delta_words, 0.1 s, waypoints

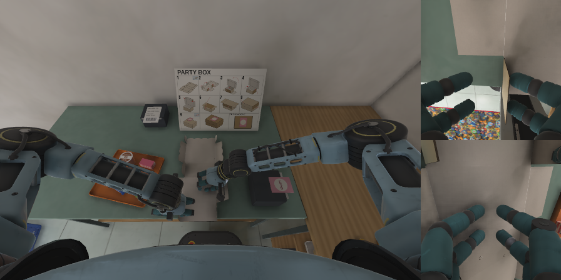R -27 611 212, -53 85 -1, -85 -53 -1, 13, tips 18 -15 132, 19 14 131, -19 14 131, -19 -16 131. L -129 600 114, -10 100 0, 100 10 0, 37, tips 18 26 111, 19 -26 111, -19 -26 111, -19 26 111. Base. Head 0 54. Camera 634, 0 81 58, 100 0 0

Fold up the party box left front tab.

R left 14 up 16 tipright 3 open 6t500495502i500500500m500500500r500493503 L up 30 away 20 tipright 1 close 1t500500500i500500500m500500500r500500500 B500500500 E501500
